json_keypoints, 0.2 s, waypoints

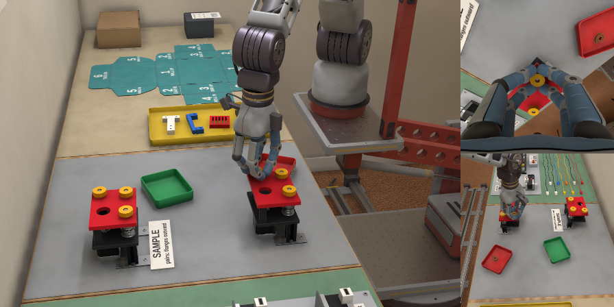R 637 456 921, -1 -1 -100, -75 -67 1, 0, tips 18 -8 147, 18 8 147, -18 9 147, -18 -9 147. Camera 839 1392 1502, -14 -86 -50, -99 16 0
{"arm": {"points": [637.7, 457.1, 1041.3, 644.4, 462.7, 921.2, 629.5, 449.4, 921.4], "thumb": [18.3, -7.8, 146.6], "index": [18.4, 8.0, 147.1], "middle": [-18.4, 8.6, 146.7], "ring": [-18.4, -8.8, 146.7]}}

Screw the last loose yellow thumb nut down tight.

{"arm": {"points": [637.8, 457.1, 1041.3, 644.7, 462.4, 921.2, 629.2, 449.7, 921.4], "thumb": [18.3, -6.8, 145.6], "index": [18.4, 5.0, 145.1], "middle": [-18.4, 6.6, 145.7], "ring": [-18.4, -6.8, 145.7]}}
